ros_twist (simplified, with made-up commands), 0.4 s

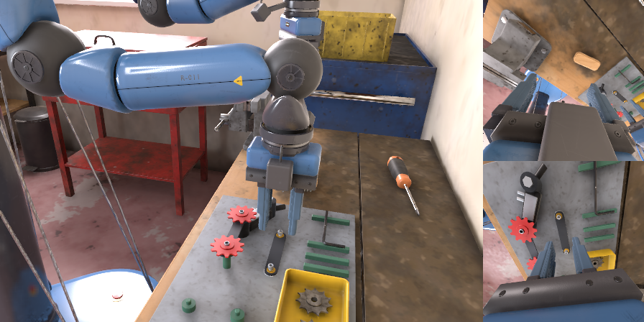R 534 -267 870, -1 0 -100, 98 -21 -1, 33. L 576 47 1002, 0 0 -100, 29 -96 0, 94. Base. Camera 491 -740 1202, -3 90 -45, 100 4 2

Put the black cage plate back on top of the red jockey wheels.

right_twist: {linear: {x: -0.001, y: 0.003, z: -0.018}, angular: {x: 0.00, y: -0.01, z: 0.00}}
right_gripper: {position: 0.033}
left_twist: {linear: {x: 0.000, y: 0.000, z: 0.000}, angular: {x: 0.00, y: 0.00, z: 0.00}}
left_gripper: {position: 0.094}
cmd_vel: {linear: {x: 0.000, y: 0.000}, angular: {z: 0.000}}
